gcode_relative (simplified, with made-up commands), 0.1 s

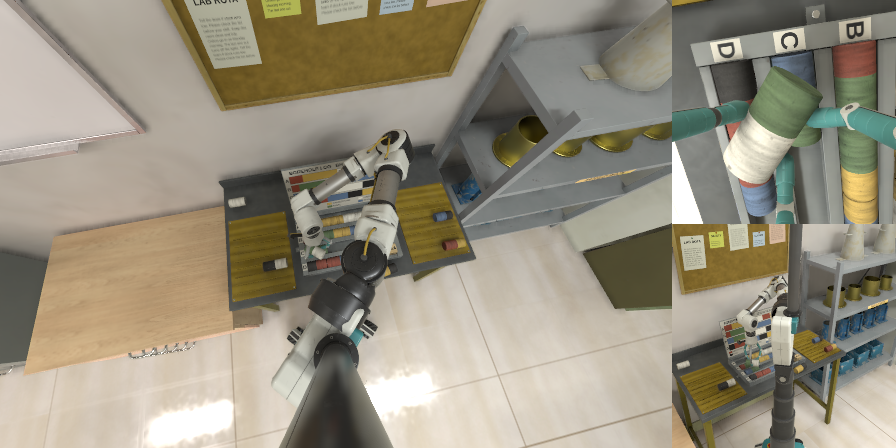R 250 -271 112, -2 2 -100, 11 -99 -2, 46, tips 0 -37 199, 22 14 198, -21 14 198. Base. Head -57 68. Camera 6 -58 1182, 20 -31 -93, -84 -55 0

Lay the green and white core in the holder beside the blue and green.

G91 G1 X-8.4 Y-14.3 Z-1.3 A0.3 B-0.2 C6.7 S30.6
